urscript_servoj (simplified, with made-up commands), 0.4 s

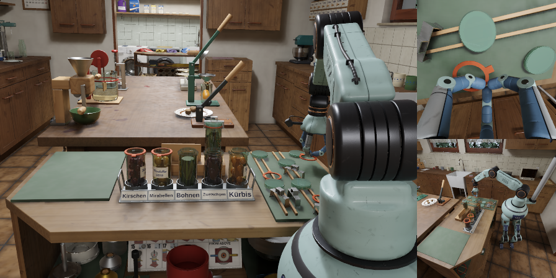R joints 126 66 62 9 57 21, -418 -532 49, 0 -1 -100, -88 -47 0, 5, tips 0 -11 132, 9 6 132, -9 6 132. Torso joints 268. Base. Camera 407 341 465, -42 -86 -30, -90 43 3
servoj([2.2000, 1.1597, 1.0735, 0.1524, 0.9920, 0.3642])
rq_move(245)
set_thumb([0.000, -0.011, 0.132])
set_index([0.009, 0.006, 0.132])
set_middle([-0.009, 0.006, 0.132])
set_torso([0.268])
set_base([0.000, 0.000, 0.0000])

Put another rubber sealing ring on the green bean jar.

servoj([2.1019, 0.9129, 1.3836, 0.2016, 0.9621, -0.1460])
rq_move(255)
set_thumb([0.000, -0.007, 0.130])
set_index([0.005, 0.001, 0.128])
set_middle([-0.003, 0.002, 0.128])
set_base([0.000, 0.000, 0.0001])
